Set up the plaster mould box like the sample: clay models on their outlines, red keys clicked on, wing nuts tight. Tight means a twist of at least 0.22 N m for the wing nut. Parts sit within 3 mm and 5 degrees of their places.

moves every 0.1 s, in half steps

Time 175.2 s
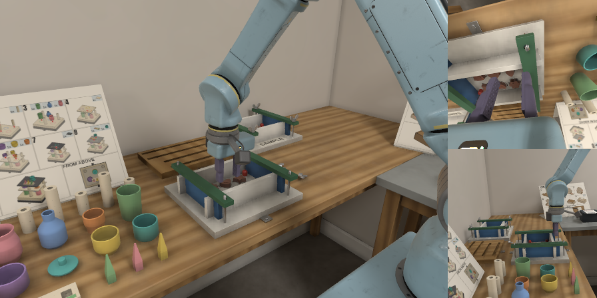C523 R497587413497600502421499439037e546476382

R583504570505488515500
R581504570503488515500
R579504569503488515500e556494539
R581504570503488515500e551496534
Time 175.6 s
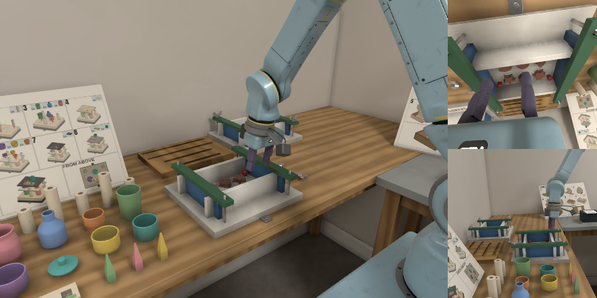C523 R517588431484599504428491431048e559473392

R581504570505486515500e556500539
R581504570503486515500e559506543
R581504570503486515500e557508543
R581506570503486515500e561514546
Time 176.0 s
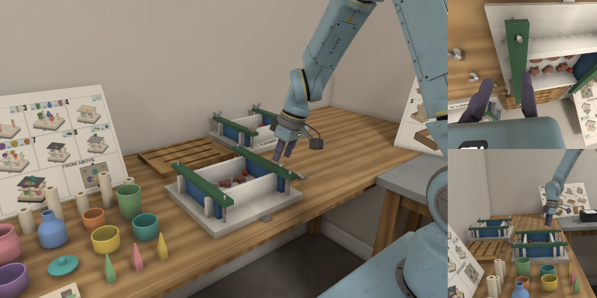C523 R532589444474596504435486425048e572474401

R579508567503486515500
R572524560502486513500
R558548549502488511500
R537560533501492508500
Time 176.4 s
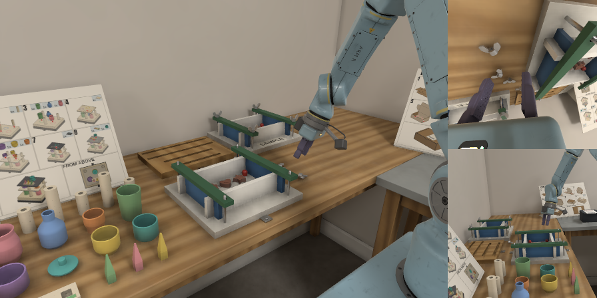C523 R550595459463593502446480418048e587481414

R519552516
R505534505
R500514500
hold
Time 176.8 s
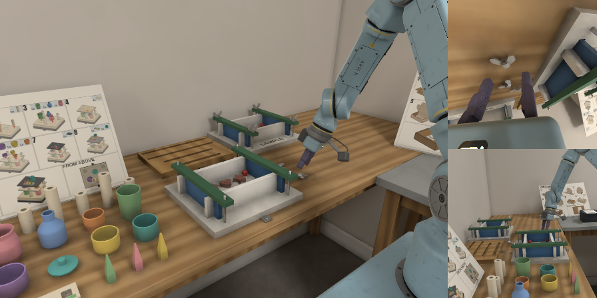C523 R553603461461592501448479417048e590487421

hold
hold
R500514498
R503528496
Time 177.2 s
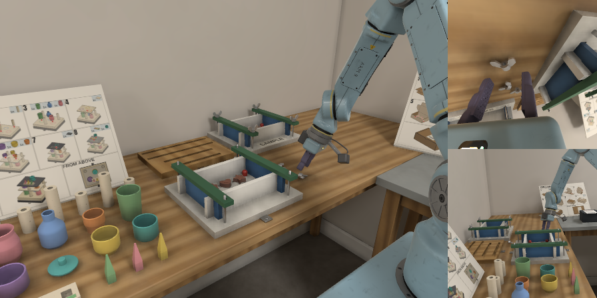C523 R553605461461592501448479417048e591487421

R503532496
R502530498
R502522502
R502514502
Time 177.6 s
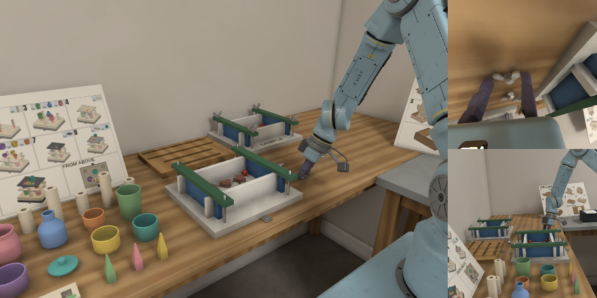C523 R554611461461592502448479417047e593492426

hold
hold
hold
R500504500498502502484
hold
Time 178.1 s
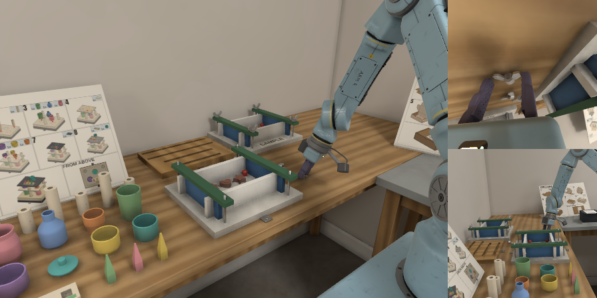C523 R554611461461592503448480417046e593492426

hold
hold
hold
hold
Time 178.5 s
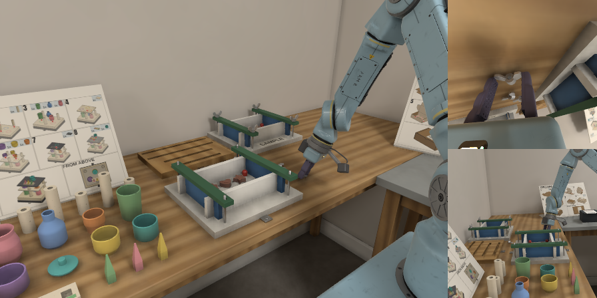C523 R554611461461592502447480418040e593492426

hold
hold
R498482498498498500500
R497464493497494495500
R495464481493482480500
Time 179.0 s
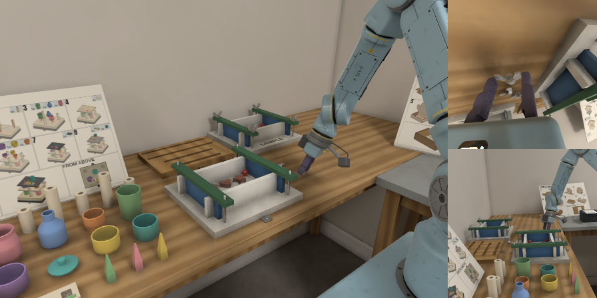C523 R554606460464593499450480416041e591489423

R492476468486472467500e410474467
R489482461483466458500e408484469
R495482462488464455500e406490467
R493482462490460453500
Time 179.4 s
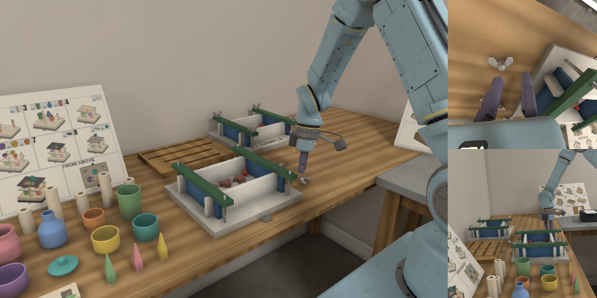C523 R552602452495599484467484407031e571485416

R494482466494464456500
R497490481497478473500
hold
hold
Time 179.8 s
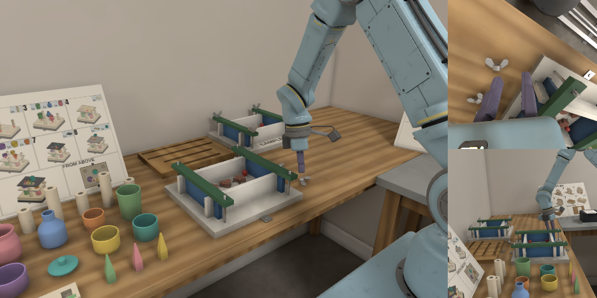C523 R551600449513598483477486404031e560485411

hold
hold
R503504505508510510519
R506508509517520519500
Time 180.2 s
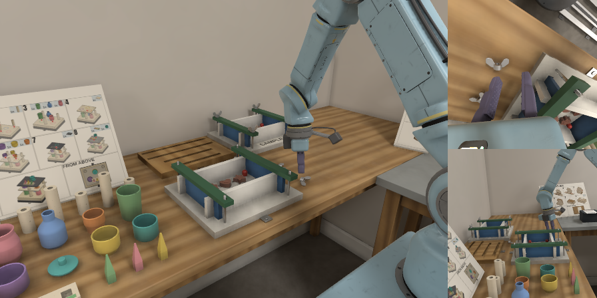C523 R551601449508599486473489404037e561484411

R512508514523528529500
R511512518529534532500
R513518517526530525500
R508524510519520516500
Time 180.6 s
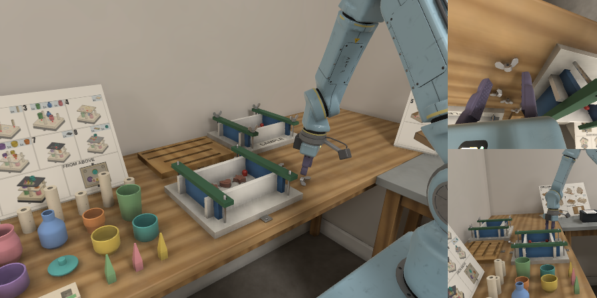C523 R554604452488599505454499411050e573482412

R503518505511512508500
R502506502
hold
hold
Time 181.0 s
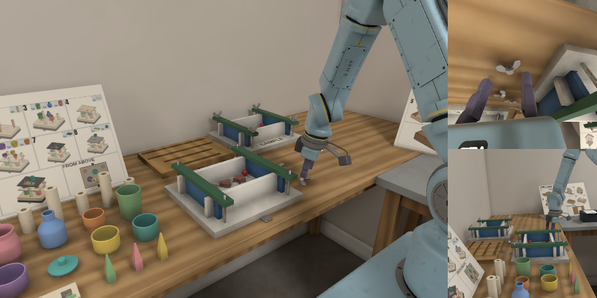C523 R554606453486599509451501413050e576482414

R498506502514506503500
R495514503528512503500
R495524503534516504500
R495530505534518504500
